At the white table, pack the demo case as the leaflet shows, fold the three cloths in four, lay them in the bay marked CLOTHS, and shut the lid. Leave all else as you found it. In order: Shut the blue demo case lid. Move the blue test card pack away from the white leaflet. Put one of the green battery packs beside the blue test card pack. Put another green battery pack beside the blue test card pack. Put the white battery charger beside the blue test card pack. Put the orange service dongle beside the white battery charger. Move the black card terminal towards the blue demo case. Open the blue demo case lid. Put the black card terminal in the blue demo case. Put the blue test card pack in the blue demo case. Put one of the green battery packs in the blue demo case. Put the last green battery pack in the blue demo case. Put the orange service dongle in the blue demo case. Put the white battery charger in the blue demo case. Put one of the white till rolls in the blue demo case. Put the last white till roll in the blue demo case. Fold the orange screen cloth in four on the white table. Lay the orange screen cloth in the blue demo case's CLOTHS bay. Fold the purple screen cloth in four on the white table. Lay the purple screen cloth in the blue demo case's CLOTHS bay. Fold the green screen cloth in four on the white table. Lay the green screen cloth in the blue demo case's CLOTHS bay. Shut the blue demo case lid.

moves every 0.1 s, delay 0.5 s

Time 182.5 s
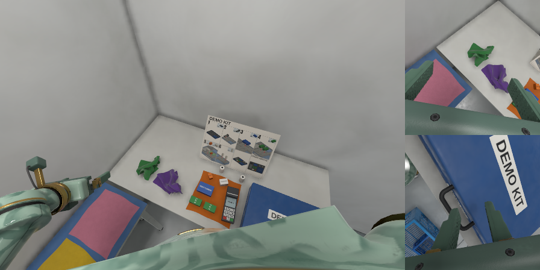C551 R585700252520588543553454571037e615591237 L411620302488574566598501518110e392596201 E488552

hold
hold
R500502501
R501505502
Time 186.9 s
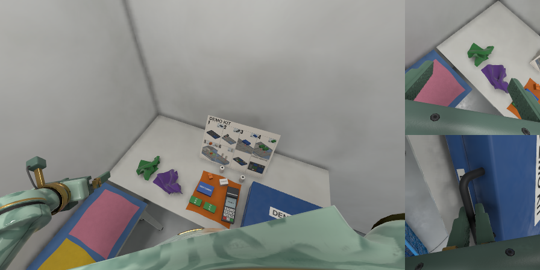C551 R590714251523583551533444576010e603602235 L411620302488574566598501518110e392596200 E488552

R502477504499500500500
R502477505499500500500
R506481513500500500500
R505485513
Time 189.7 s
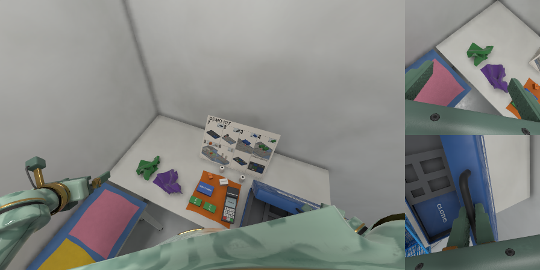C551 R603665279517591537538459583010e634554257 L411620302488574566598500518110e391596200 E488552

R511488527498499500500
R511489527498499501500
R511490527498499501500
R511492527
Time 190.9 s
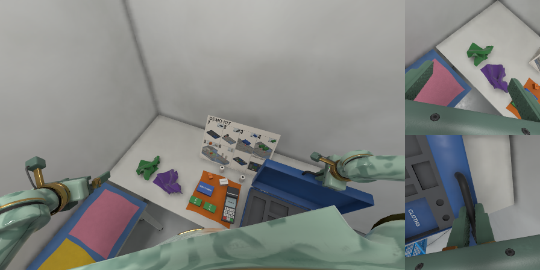C551 R618654314512595527540470587010e634543262 L411620302488574566598500518110e392596200 E488552

hold
hold
R500496502500499500500
R501497504
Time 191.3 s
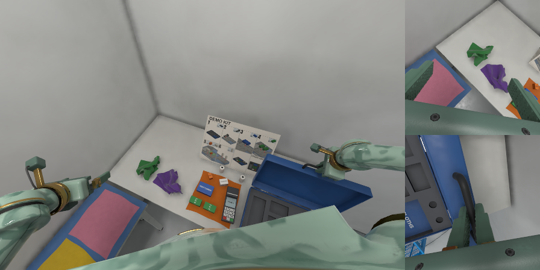C551 R622654323512596525540472587010e634547263 L411620302488574566598500518110e392596200 E488552

R503499507500499500500
R503500509499499500500
R504500510
R504499510500499500500
R503498507
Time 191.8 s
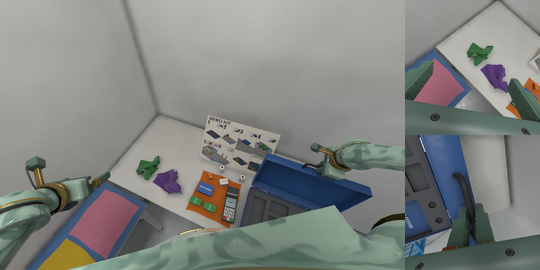C551 R622654323512596525540472587010e634548263 L411620302488574566598500518110e392596200 E488552

R501497505500499500500
hold
R500496501
hold
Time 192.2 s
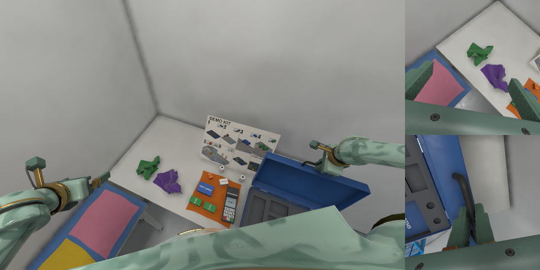C551 R623655326511597524540474588010e633552264 L411620302488574566598500518110e392596200 E488552

hold
R500499500500500500526
hold
hold
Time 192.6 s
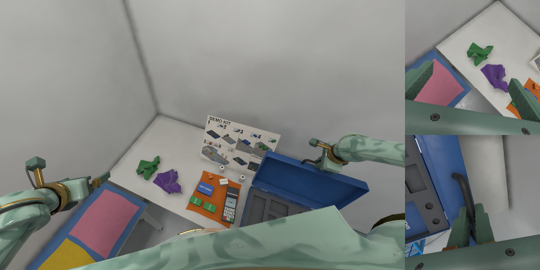C551 R625656329511597523540475588010e632554265 L411620302488574566598500518110e392596200 E488552

R499501497
hold
hold
hold
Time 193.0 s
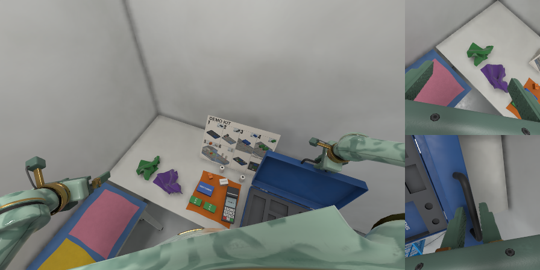C551 R625656330511597523540474588035e632554265 L411620302488574566598500518110e392596200 E488552

R499493498
R497486496500500500504
R493479491500502500500
R487475486500504501510
R478480481499508503500
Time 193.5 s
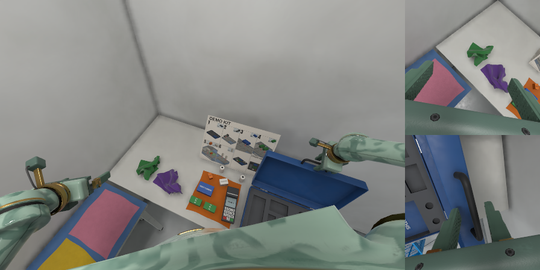C551 R625656330511597523540474588036e632554265 L411620302488574566598500518110e392596200 E488552

R471490477498513504510
R468499476498515505500
R468505477499516505505
R470513481498516505500
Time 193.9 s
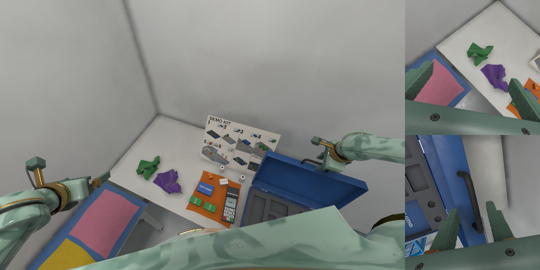C551 R623651328511597523541474588040e633548264 L411620302488574566598500518110e392596200 E488552

R472521485498516505504
R473526487498517505500
R475526488498517505505
R475526489498516505500e492528503
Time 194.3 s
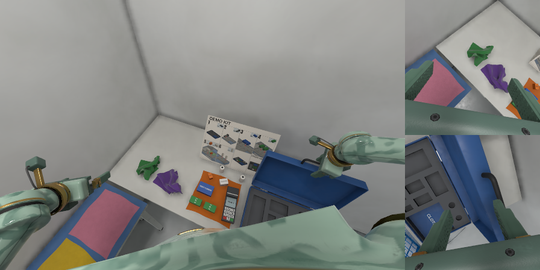C551 R612645318509598520557479579060e635541263 L411620302488574566598500518110e392596201 E488552

R475527489498516505504
R475526489499516505500
R475527488498517505504 L500500500
R476525489498516504500
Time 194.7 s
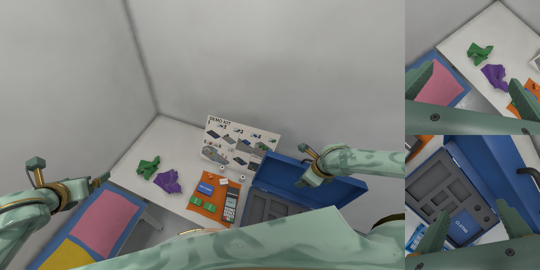C551 R599654311507599515576485563069e633552264 L411620302488574566598500518110e392596200 E488552

R478523490499514504500
R484518493499511503500
R489511496499507502500
R494504498
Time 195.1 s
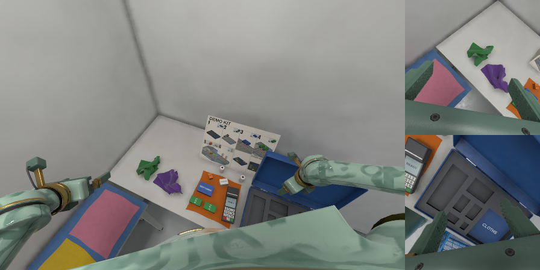C551 R588666306503599511590493542078e629565264 L411620302488574566598500518110e392596200 E488552

R499501499500501500503
hold
hold
hold
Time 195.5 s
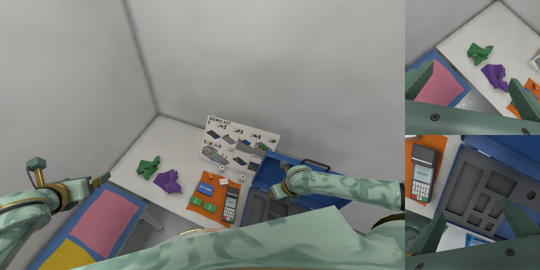C551 R578676302499600508598499522082e624576263 L411620302488574566598500518110e392596200 E488552

hold
R495503501500501500500
R489507503499504500500
R480513505498507500500
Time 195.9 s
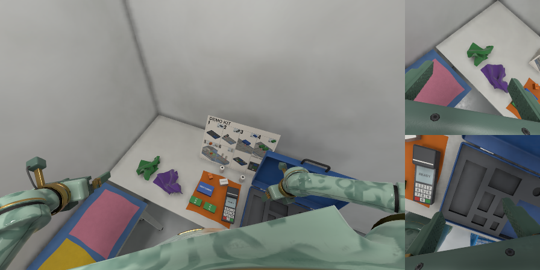C551 R577678302499600508598500519085e623578263 L411620302488574566598500518110e392596200 E488552

R471519507498510500500
R467522508498511500500
R465523509497512500500
R464524508497512500500
R466524508498512500500
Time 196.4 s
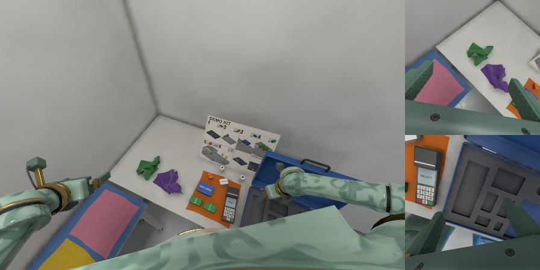C551 R573680303499600507599500514085e621580264 L411620302488574566598500518110e392596200 E488552

R468528507498512500500
R472530506499511500500
R476532505500510500500
R482531503500508500500
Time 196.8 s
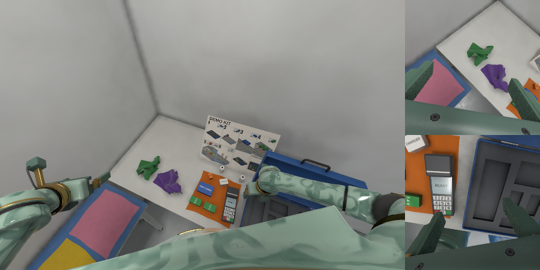C551 R558690307500600502600500497085e608594266 L411620302488574566598500518110e392596200 E488552

R488525502500506500500
R494515501500503500500
R497507501
R499502500501501500500
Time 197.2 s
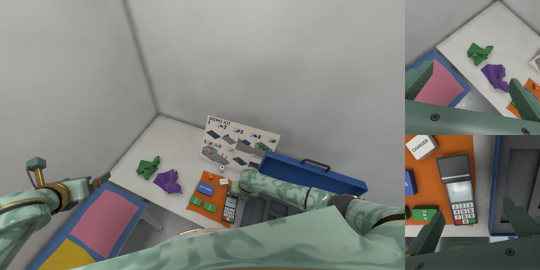C551 R546702310500600500598500481085e590605270 L411620302488574566598500518110e392596200 E488552

hold
R501499500
hold
L500501500
